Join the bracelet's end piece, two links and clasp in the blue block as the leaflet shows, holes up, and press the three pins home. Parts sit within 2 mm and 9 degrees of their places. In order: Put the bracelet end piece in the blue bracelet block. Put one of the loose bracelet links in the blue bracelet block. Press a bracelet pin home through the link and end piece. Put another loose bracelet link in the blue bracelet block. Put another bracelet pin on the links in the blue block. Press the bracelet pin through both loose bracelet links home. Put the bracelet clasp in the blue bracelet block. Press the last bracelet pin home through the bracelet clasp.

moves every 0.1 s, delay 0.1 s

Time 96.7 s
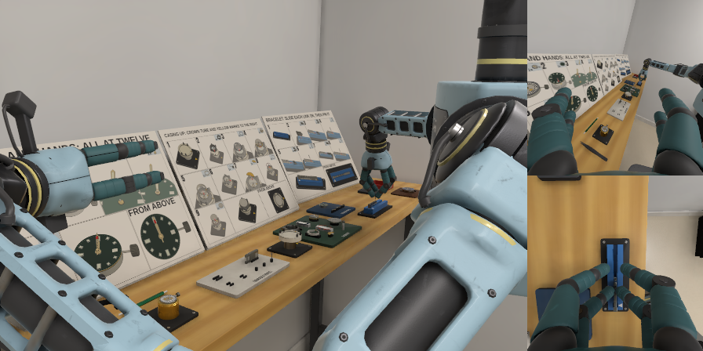C513 R583589594514597522584500446013t519486631i519515631m481508631r481491631e619533519 L452535388519507598596478483112t519566631i519434631m481434631r481566631e507564313

hold
hold
hold
R501498498
hold
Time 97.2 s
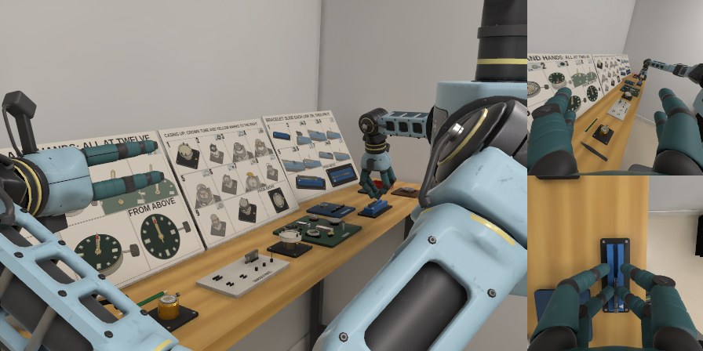C513 R583590594514597522584500445013t519486631i519515631m481508631r481491631e619533519 L452535388519507598596478483112t519566631i519434631m481434631r481566631e507564313

hold
R501500499
hold
hold
hold
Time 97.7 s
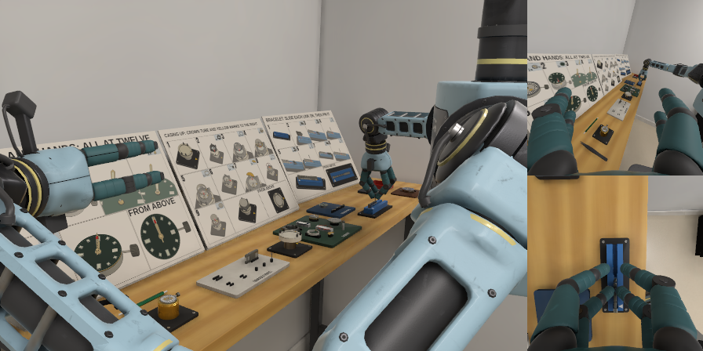C513 R583590594514597522584500445013t519486631i519515631m481508631r481491631e619533519 L452535388519507598596478483112t519566631i519434631m481434631r481566631e507564313

hold
R501500499
R501501499
R501502499500499500500
R500502499
R500502499
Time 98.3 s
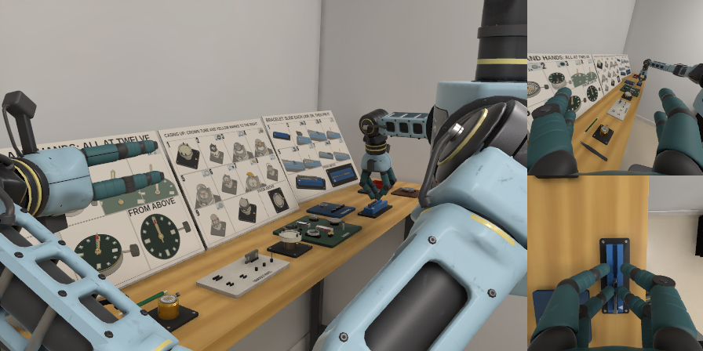C513 R583591594514597521584500446013t519486631i519515631m481508631r481491631e619533519 L452535388519507598596478483112t519566631i519434631m481434631r481566631e507564313

hold
hold
hold
Rm500502500r500498500
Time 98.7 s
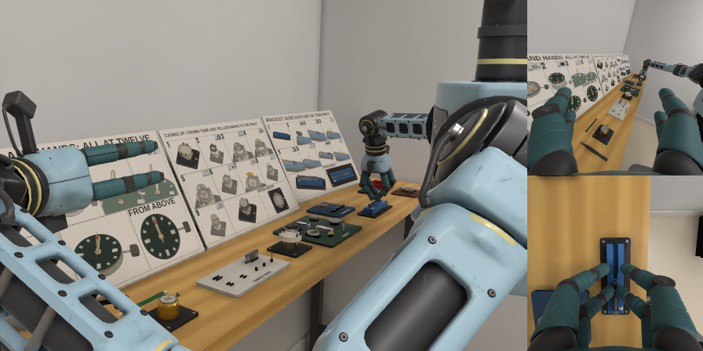C513 R583591594514597522584500446013t519486631i519515631m481508631r481491631e619533519 L452535388519507598596478483112t519566631i519434631m481434631r481566631e507564313

hold
Rm500502500
hold
hold
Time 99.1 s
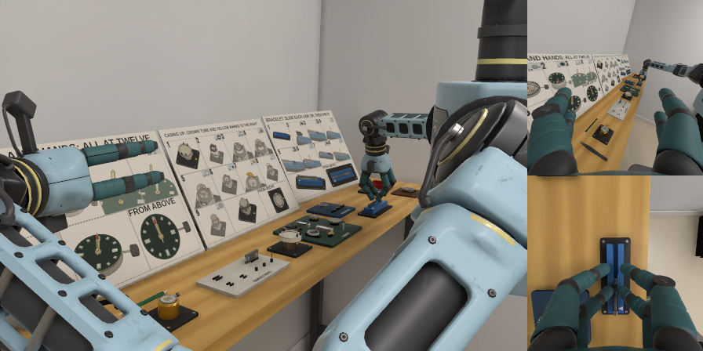C513 R583591594514597522584500446013t519486631i519515631m481510631r481490631e619533519 L452535388519507598596478483112t519566631i519434631m481434631r481566631e507564313

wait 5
R501495498
R501491498
R501486497e501503499
R502484494499500501500
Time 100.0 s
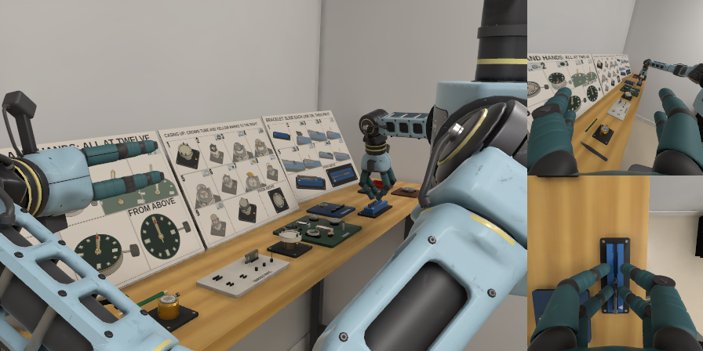C513 R583590594514597522584500446013t519486631i519515631m481511631r481490631e619533519 L452535388519507598596478483112t519566631i519434631m481434631r481566631e507564313

R503488483498500502500
R505494473496500503500
R506498468495500503500
R506500469495500503500
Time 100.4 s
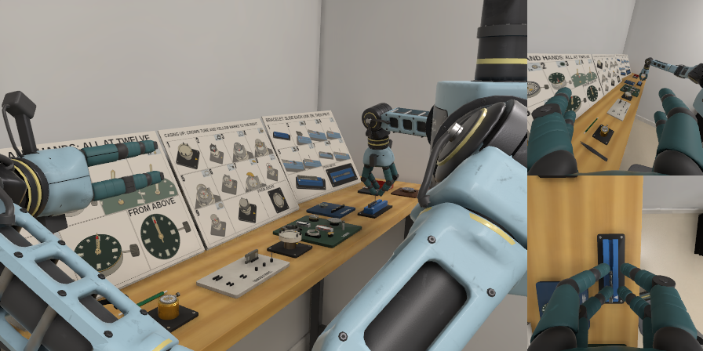C513 R584586588512597519584500446013t519486631i519515631m481511631r481489631e625536515 L452535388519507598596478483112t519566631i519434631m481434631r481566631e507564313

R504500476496500502500
R503501484497500502500e507507493
R502500491
hold
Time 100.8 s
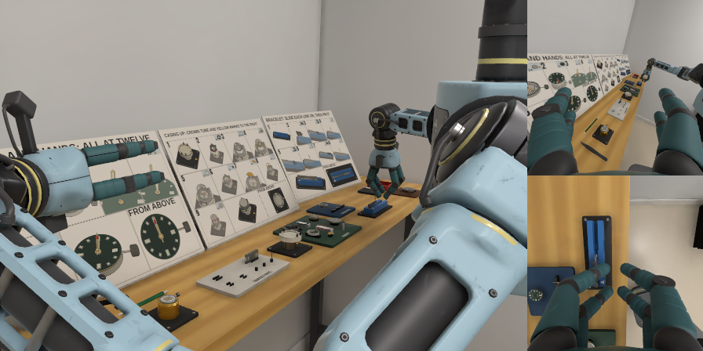C513 R585587580509598515584500446013t519486631i519515631m481511631r481489631e628538512 L452535388519507598596478483112t519566631i519434631m481434631r481566631e507564313

hold
hold
Rt500505500i500494500m500494500r500506500
hold
Rt500506500i500494500
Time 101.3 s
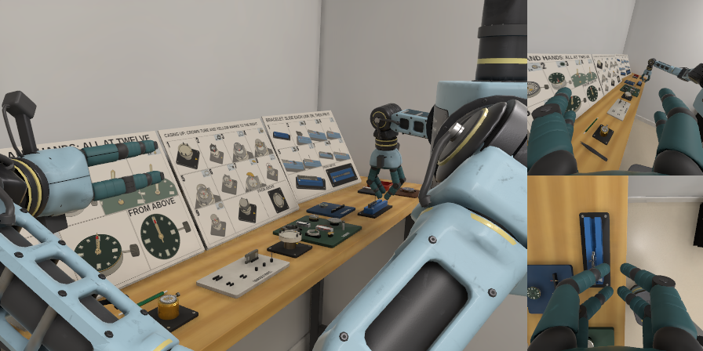C513 R585587580509599515584500446008t519488631i519512631m481508631r481492632e628538512 L452535388519507598596478483112t519566631i519434631m481434631r481566631e507564313

Rt500506500i500494500
Rt500505500i500495500m500497499r500503499
Rt500507497i500489495m500487494r500513494
Rt500516491i500475485m500474484r500526484
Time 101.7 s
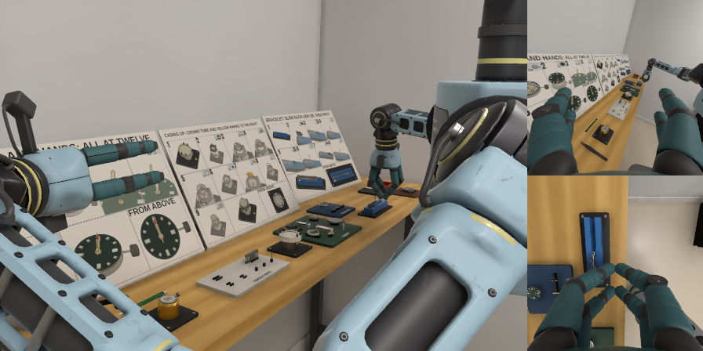C513 R585587580509599515584500446000t519494631i519507632m481506632r481494632e628538512 L452535388519507598596478483112t519566631i519434631m481434631r481566631e507564313

Rt500510495i500484492m500482491r500518491
Rt500504498i500493497m500492496r500508496
Rt500501499i500496498m500495497r500505497
Ri500496498
R500499501501500501500
R501499503502500503500t500502499i500496498
R501499507504500506500m500495498r500505498
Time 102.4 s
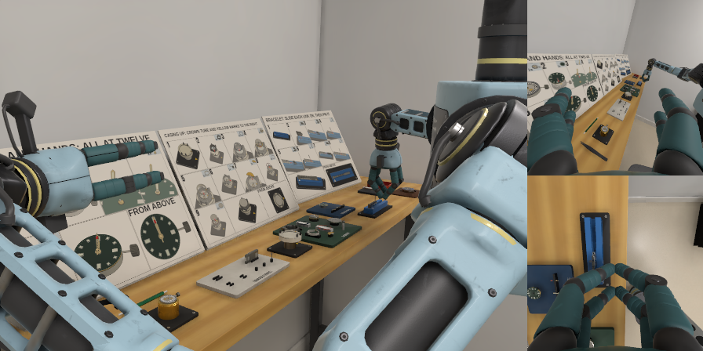C513 R585587580508599515584502446000t519493631i519506631m481506631r481494631e628538512 L452535388519507598596478483112t519566631i519434631m481434631r481566631e507564313

R501499510506500508500
R501499513507501510500
R501499515508501511500t500502499
R502499515508500512500
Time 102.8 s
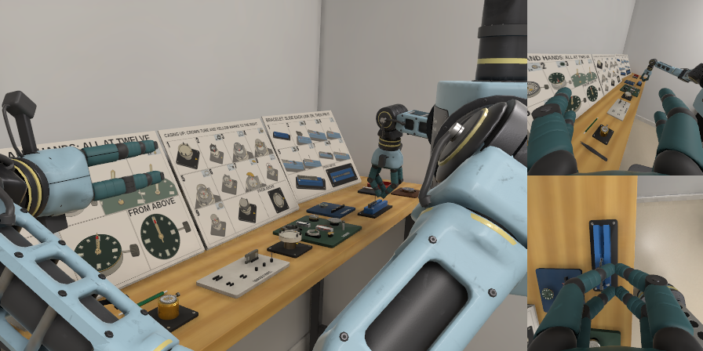C513 R585587585497598522583514446000t519493631i519506631m481506631r481494631e630540510 L452535388519507598596478483112t519566631i519434631m481434631r481566631e507564313

R501499515509500512500
R502499515508500511500i500497498
R501499514508500510500m500496498r500504498e502512494
R501501511506500509500
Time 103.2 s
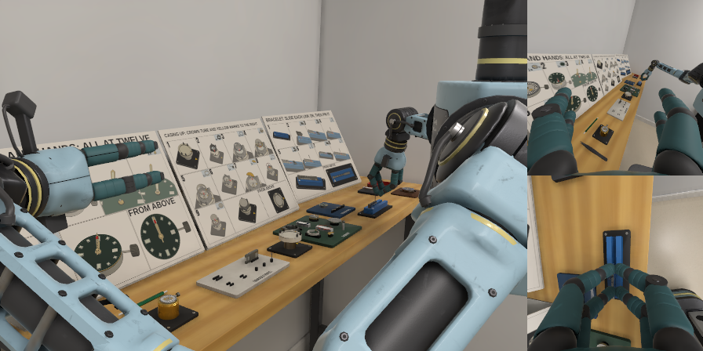C513 R585586591484594530580530448000t519493631i519506631m481506631r481494631e631543508 L452535388519507598596478483112t519566631i519434631m481434631r481566631e507564313

R501503507505500507500
R501504504
R501504501
Rm500496498
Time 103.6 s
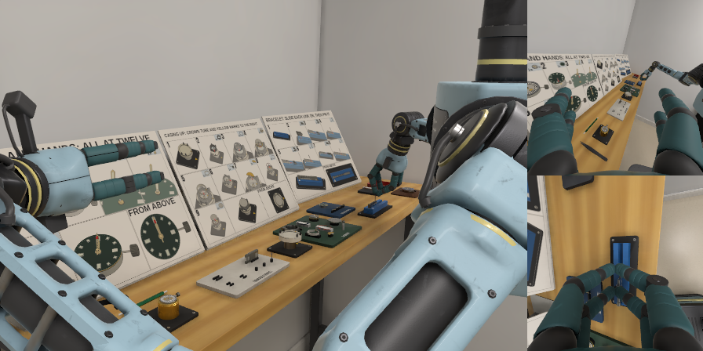C513 R585588593479592534578537449000t519493630i519507630m481506631r481494631e632545507 L452535388519507598596478483112t519566631i519434631m481434631r481566631e507564313

R500501499r500504498
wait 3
R501500499
R501501499
R501502498
